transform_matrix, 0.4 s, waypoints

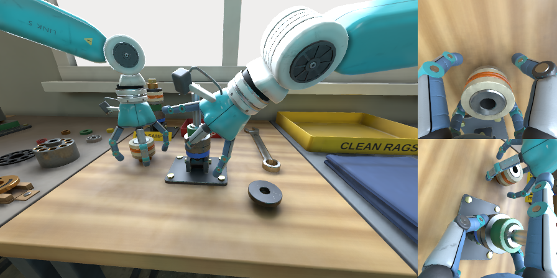R 438 37 81, 32 63 -71, 89 -45 0, 47, tips 0 -7 123, 83 0 119, 0 53 123, -76 0 122. L 508 172 23, -1 0 -100, 88 47 0, 90, tips 0 51 123, 51 0 123, 0 -52 123, -51 0 123. Base. Camera 170 1 211, 91 1 -41, 1 -100 0
right matrix: 0.316 0.895 0.315 0.438 0.638 -0.446 0.628 0.037 0.702 0.003 -0.712 0.081; gripper: 0.047; thumb: 0.000 -0.007 0.123; index: 0.083 0.000 0.119; middle: 0.000 0.053 0.123; ring: -0.076 0.000 0.122
left matrix: -0.473 0.881 -0.006 0.508 0.881 0.473 0.001 0.172 0.004 -0.005 -1.000 0.023; gripper: 0.090; thumb: 0.000 0.051 0.123; index: 0.051 0.000 0.123; middle: 0.000 -0.052 0.123; ring: -0.051 0.000 0.123
base: 0.000 0.000 0.000

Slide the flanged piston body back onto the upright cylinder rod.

right matrix: 0.316 0.895 0.315 0.438 0.641 -0.446 0.625 0.037 0.700 0.005 -0.714 0.079; gripper: 0.011; thumb: 0.000 -0.014 0.123; index: 0.080 0.000 0.120; middle: 0.000 0.030 0.123; ring: -0.074 0.000 0.123
left matrix: -0.473 0.881 -0.005 0.508 0.881 0.473 0.001 0.172 0.003 -0.004 -1.000 0.023
